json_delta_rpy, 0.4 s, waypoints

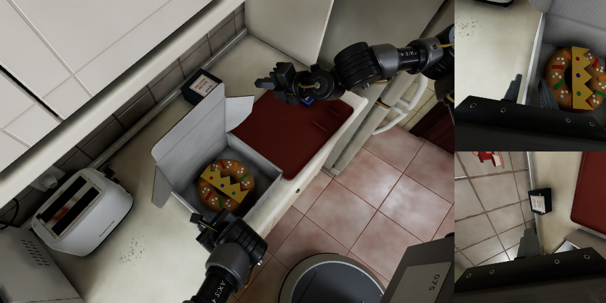R 690 -301 247, 87 7 -49, -49 -4 -87, 0. L 603 92 78, 60 -3 -80, -6 -100 -1, 35. Base. Camera 399 145 908, 32 -29 -90, -79 -61 -8

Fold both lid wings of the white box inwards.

{"right": {"position": {"x": 0.2, "y": -0.1, "z": 0.0}}, "left": {"position": {"x": -7.3, "y": 1.2, "z": 53.0}, "rotation": {"roll": -0.4, "pitch": -0.3, "yaw": 0.5}}, "base": {"forward": 0.1, "left": 0.0, "turn_left": 0.0}}
